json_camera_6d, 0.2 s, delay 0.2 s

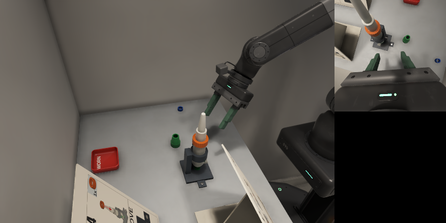R 146 21 762, -44 83 34, -52 -55 65, 60. Camera 652, 0 -76 -65
{"arm": {"position": [0.146, 0.021, 0.762], "rotation": [-0.728, -0.107, -0.677, -0.524, -0.549, 0.651], "gripper": 0.060}}

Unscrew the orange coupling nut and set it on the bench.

{"arm": {"position": [0.105, 0.044, 0.688], "rotation": [-0.749, 0.002, -0.663, -0.560, -0.537, 0.631], "gripper": 0.070}}
